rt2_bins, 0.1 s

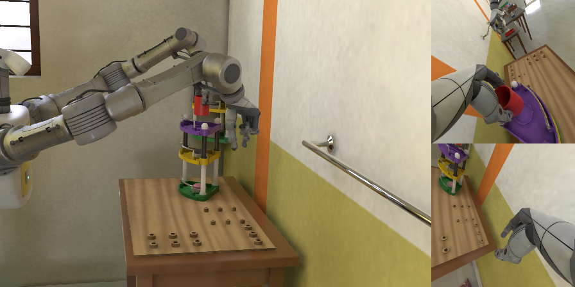R 729 -364 341, 0 0 -100, 77 64 0, 17, tips 15 27 134, 17 75 135, 7 47 80, -11 43 71. L 730 226 373, 1 -1 -100, -26 97 -1, 52, tips 13 -16 134, 26 -83 135, 7 -84 135, -11 -47 60. Base. Camera 364 -1765 663, 20 95 -22, 98 -20 3

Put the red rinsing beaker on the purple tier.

0 128 128 128 128 128 128 214 128 128 128 128 128 128 128 128 128 128 128 128 128 130 120 128 128 128 165 128 128 128 128 128 128 128 128 128 128 128 128 128 128 128
